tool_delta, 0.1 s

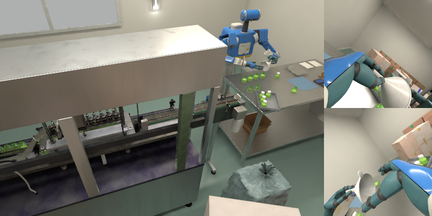R 1007 1086 2039, 94 16 31, 31 0 -95, 96, tips 15 -13 123, 22 106 124, 4 106 126. L 1154 1080 2095, -67 10 -74, -73 6 68, 7, tips 15 -34 124, 23 -53 125, 6 -60 125. Base. Camera 2236, 0 63 77, 100 0 0

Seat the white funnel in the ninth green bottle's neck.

R500500500t500501500i500500500m500499500 L500499500500500500493t499488496i500502499m501509496 B500500500
